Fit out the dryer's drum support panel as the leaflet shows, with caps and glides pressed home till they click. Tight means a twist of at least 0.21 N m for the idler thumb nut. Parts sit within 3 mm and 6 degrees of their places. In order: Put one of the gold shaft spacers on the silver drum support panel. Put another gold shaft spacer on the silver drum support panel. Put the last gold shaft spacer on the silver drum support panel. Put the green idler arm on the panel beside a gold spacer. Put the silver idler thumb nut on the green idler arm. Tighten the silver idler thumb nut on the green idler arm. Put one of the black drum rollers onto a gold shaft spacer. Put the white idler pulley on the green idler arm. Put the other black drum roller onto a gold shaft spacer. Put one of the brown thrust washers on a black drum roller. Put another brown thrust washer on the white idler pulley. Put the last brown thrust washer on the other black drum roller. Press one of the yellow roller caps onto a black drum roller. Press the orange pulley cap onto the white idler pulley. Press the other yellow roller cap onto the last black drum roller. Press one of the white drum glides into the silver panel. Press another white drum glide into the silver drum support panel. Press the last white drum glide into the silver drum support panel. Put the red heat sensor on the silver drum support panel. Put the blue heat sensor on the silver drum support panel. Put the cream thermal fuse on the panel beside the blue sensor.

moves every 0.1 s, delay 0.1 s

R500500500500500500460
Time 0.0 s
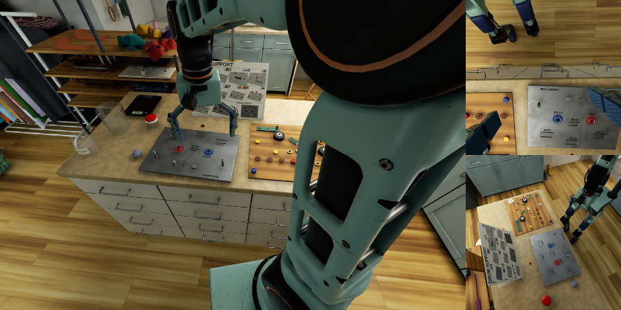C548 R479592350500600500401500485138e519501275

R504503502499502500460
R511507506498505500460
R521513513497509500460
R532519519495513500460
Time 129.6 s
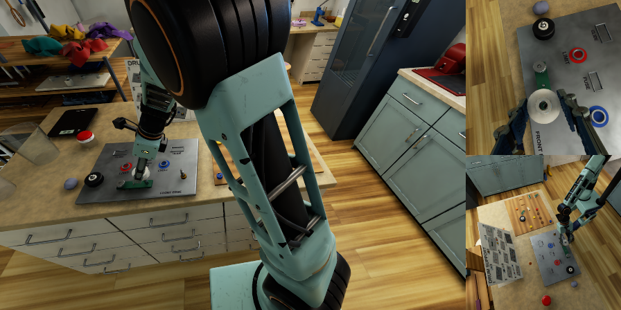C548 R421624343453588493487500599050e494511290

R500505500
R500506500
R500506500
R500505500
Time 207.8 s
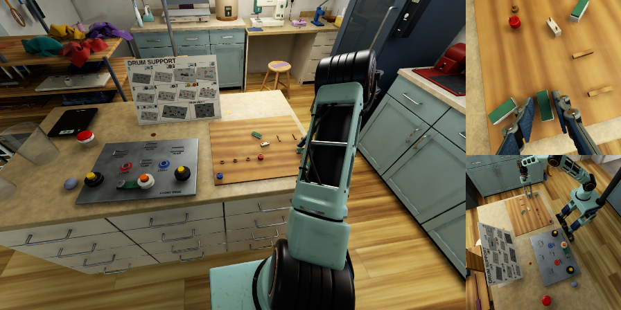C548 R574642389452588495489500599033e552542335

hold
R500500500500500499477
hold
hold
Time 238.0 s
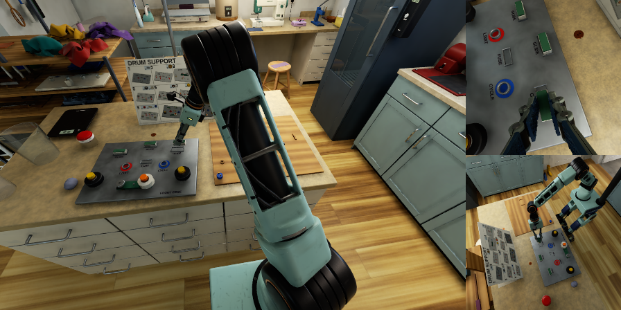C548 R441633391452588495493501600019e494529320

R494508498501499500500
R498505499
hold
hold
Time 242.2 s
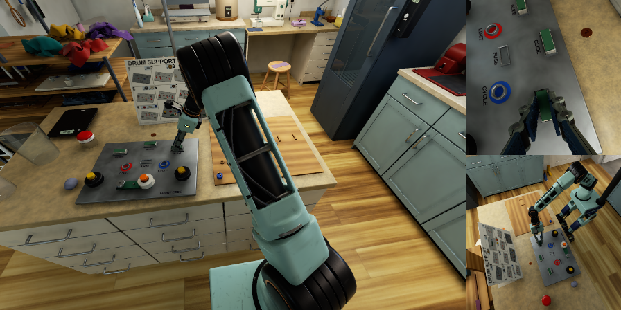C548 R438640390452588495491500600022e491532322

hold
R500496500
R500478500
R504463499500502500509
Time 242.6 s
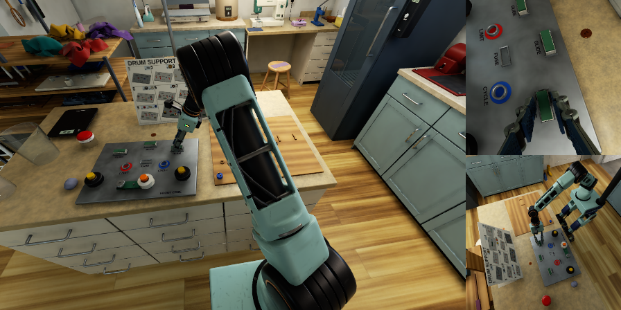C548 R438639390452588495491501600029e492532321

R518464497500507500500
R533475495499511500500
R544485495499514500500
R549493494500514499500
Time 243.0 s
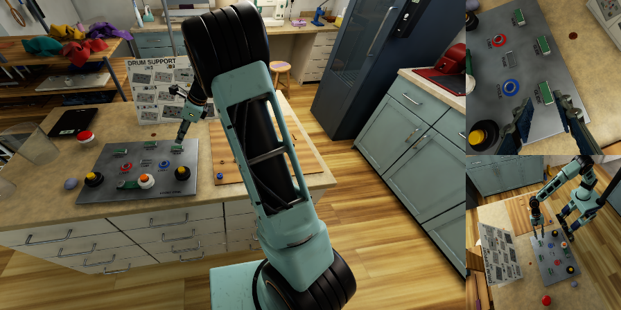C548 R448625389452588501503501600038e497523314

R550497493500514499500
R550497493499514500500
R551498493499515500500
R551498493500515499500
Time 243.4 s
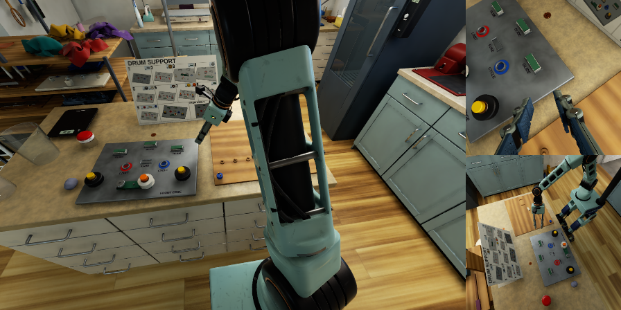C548 R470623386453587512526501597038e506514306

R550498493500514499500
R550498494499514499500
R551498494499515499500
R549497493500514499500
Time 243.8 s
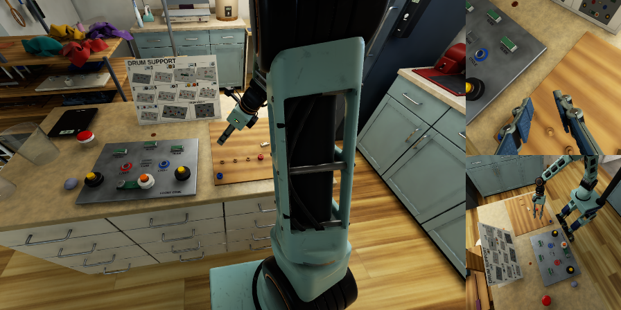C548 R493622383457588522547501588038e514508299

R550497493500514499500
R549498493499514500500
R547500494499514500500
R541501495499512499500
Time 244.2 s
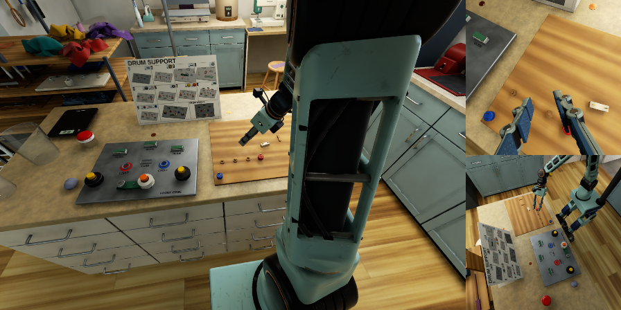C548 R515621380463588531565501576038e521505293

R532504495499509499500e502500500
R525507497500507499500
R513509498
R506508499
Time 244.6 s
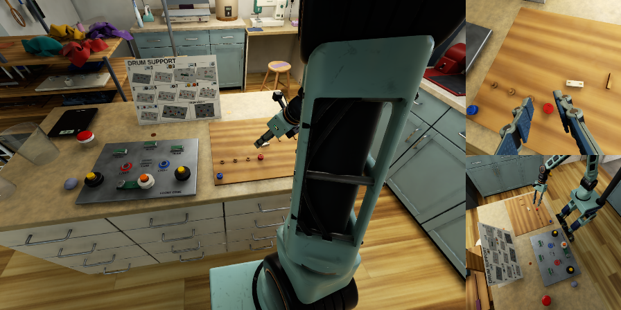C548 R528623378468588535574501567038e523505293

R502505500
hold
hold
hold
R499504500500501500500
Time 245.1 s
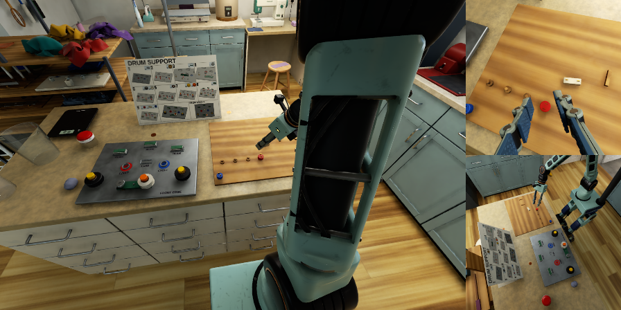C548 R528625378468588535574500567038e523505294

R499509499500502500500
R499516498500504500500
R498520498500504500500
R498522499500503500500
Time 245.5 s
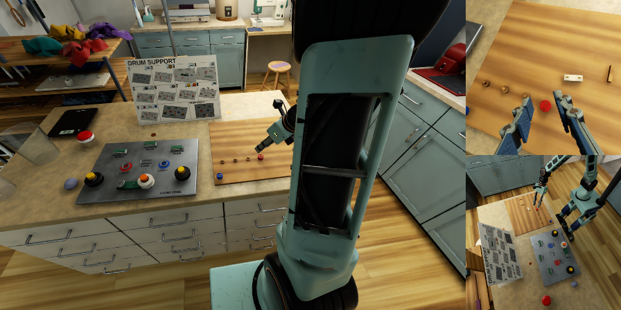C548 R528630378469588536577501564038e522506296

R498522499
R499519500
R500514500
R500509499
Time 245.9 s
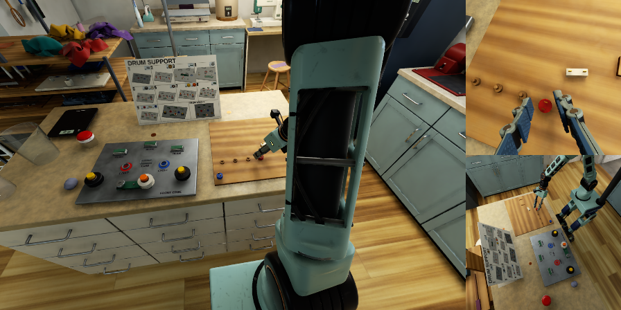C548 R527639378470588536578501563038e522509302

R500506499
R500503500
hold
hold
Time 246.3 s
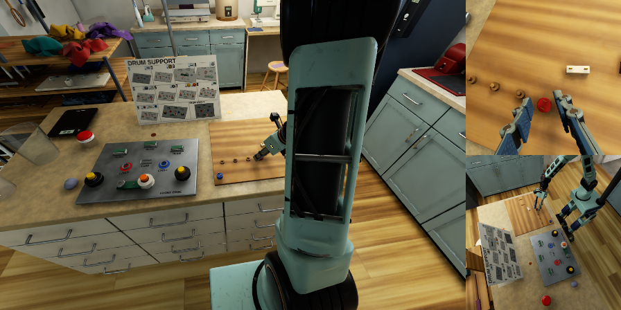C548 R527641377470588537578501563038e522510305

R500500500500500500480
hold
hold
hold
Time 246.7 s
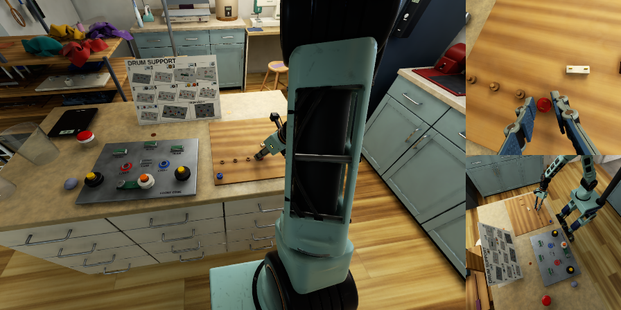C548 R527641377470588537578501563024e522510305

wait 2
R500499500500500500494
hold
R500500500
hold
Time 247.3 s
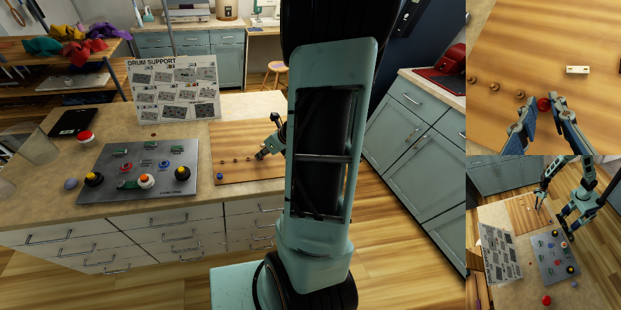C548 R527641377470588537578501563023e522510305

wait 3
R499491500
R496482500500498500500
R480478498500492500500
R463481497500485500500
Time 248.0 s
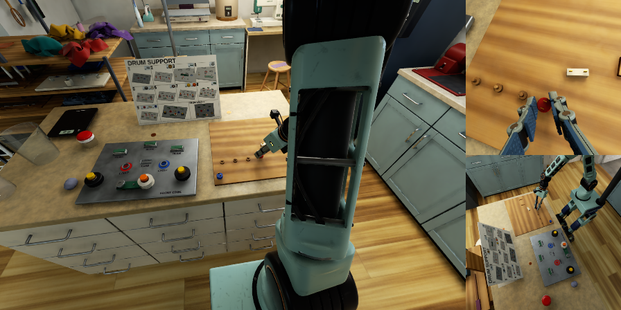C548 R526637377470588536577500564023e522508302

R451488497500482500500
R447494497500481500500
R445498496500481501500
R445499496500481501500
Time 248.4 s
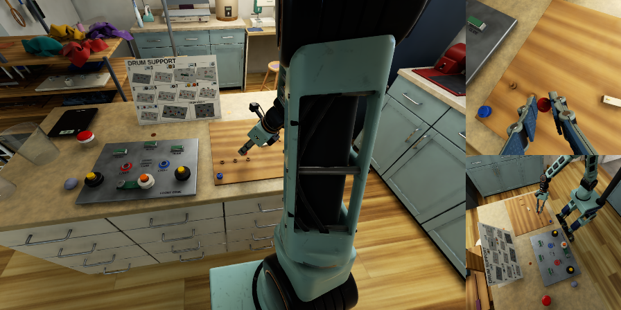C548 R504631376461588526556500583023e517507298

R446500495500481500500
R445499495500481500500
R445499496500482501500
R445499496500482501500e480509509
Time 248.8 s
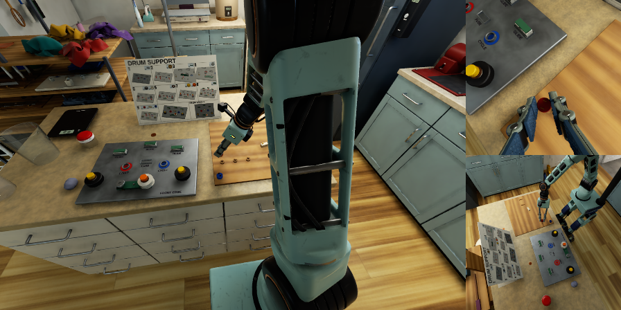C548 R483631374456589515533500594023e512509299

R446499496500481501500e478510510
R445499495500481501500
R446499496500482501500
R446499496500481501500
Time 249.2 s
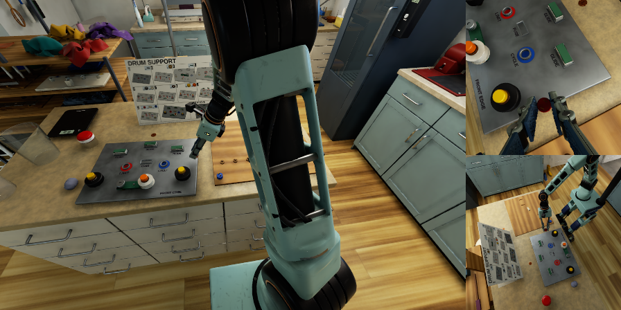C548 R459631372453588501505501600023e503513304

R446499496501481501500
R446500496501482501500
R446499495500482501500
R446499496500482500500
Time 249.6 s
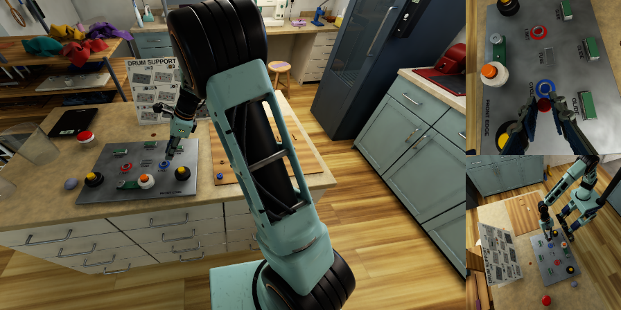C548 R431631369455588486472501596023e490524311

R446499496500482501500
R446500496500482501500
R448501496500482501500
R453502497501484501500
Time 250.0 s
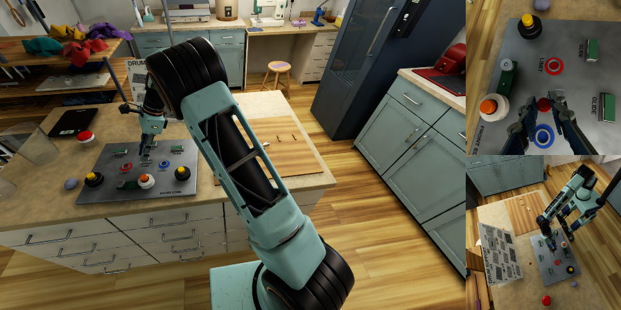C548 R411630368460588475449501586023e481534316

R461504498501488502500
R470506498500492501500
R482508499500496501500
R491509500
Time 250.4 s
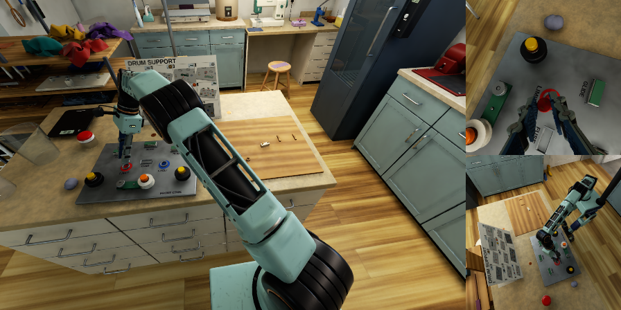C548 R393632366466588468433501574023e471552322

hold
hold
R500500500
hold
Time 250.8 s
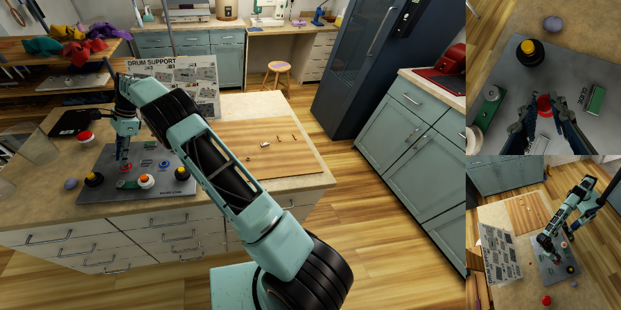C548 R391634366465588468433500574023e470555322

hold
R500502500500499500500
R500505500
R500506501500499500500
R500505501500499500500
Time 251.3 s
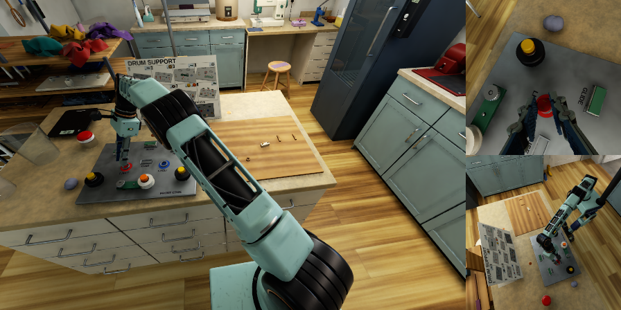C548 R391635366465588468432500573023e470556323

R500505500
R500506499
R500506500
R500505500
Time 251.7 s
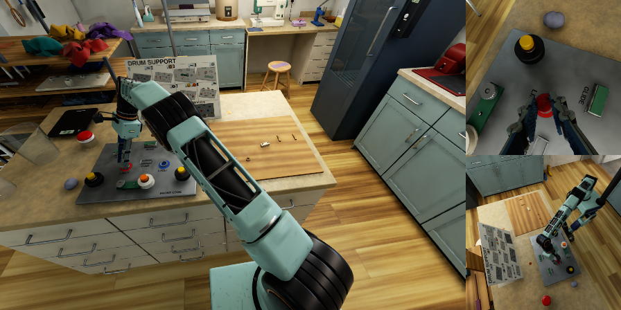C548 R391638366466588467431500573023e470557323

R500504500
hold
hold
R500501500500500500510
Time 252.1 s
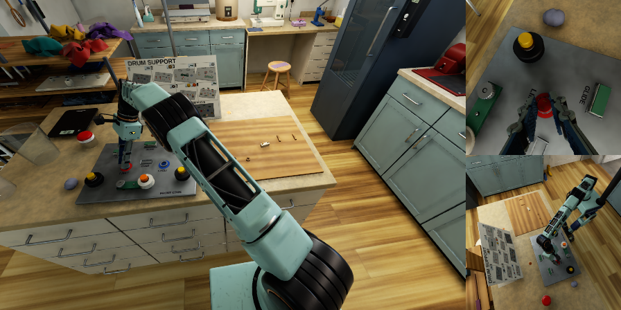C548 R391639366466588467431500573023e470558323

hold
hold
hold
R500495500
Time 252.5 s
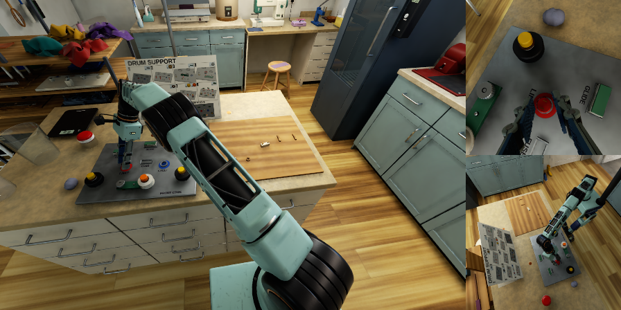C548 R391640366465588467431500573033e470558323

R500486500
R509478499500503500505
R525473497500507500500e514456485
R540473496500509500500
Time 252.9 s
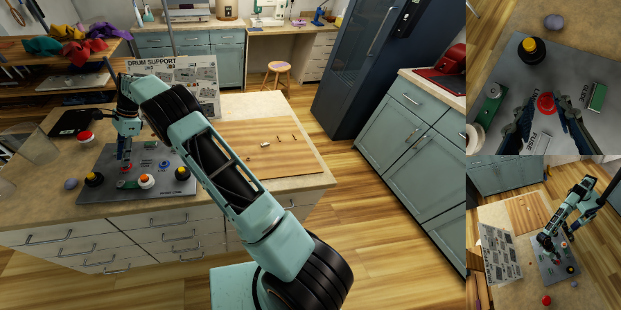C548 R396631366464588469435500576038e473547320

R548479494500510500500
R551485494500510499500
R552488494500509499500
R553489494500510499500
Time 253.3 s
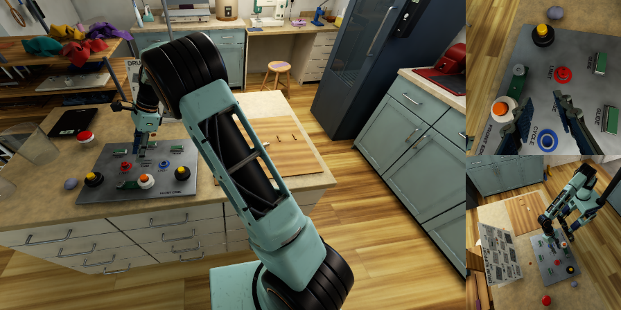C548 R415624363460588475446499584038e483530313

R553491493499510499500
R554495493499510499500
R554498494499509499500
R553500494499509499500
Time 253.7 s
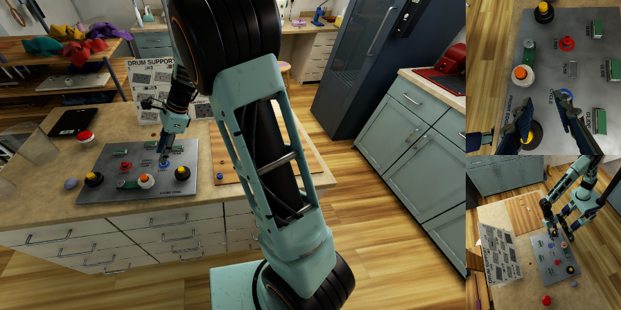C548 R441621360456588482462499592038e499514303

R553503494500510499500
R553505494500510499500
R553507493499510499500
R551509494499509499500
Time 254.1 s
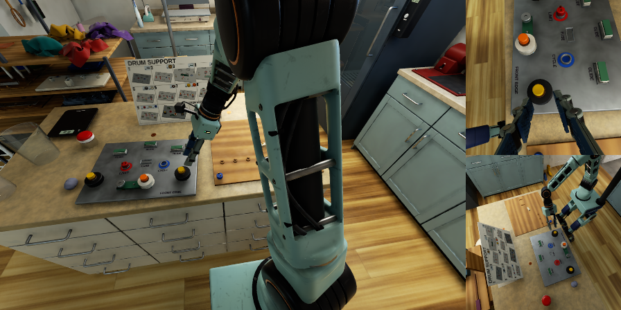C548 R462622358454588489475499597038e508509298

R547510495499508499500
R540511495500507499500
R532512496500506499500e505499499
R521512498500504499500
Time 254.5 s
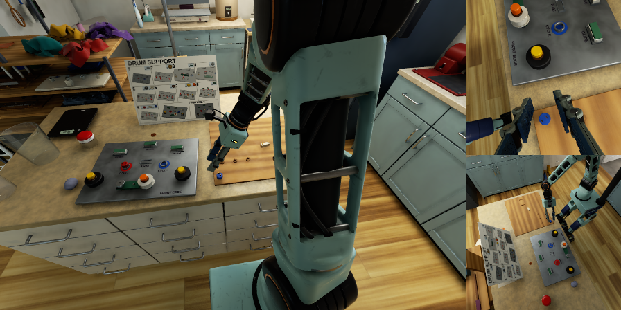C548 R481627355453588494487499599038e515506295

R511512499
R504508499
hold
R500501500
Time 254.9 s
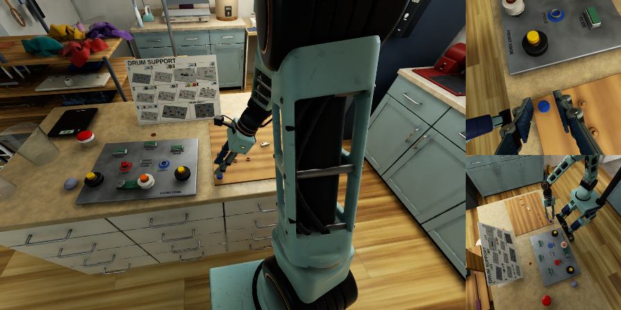C548 R486631355453588495490500599038e515507297

hold
hold
R500504499500501500500
R501508498
R501513498
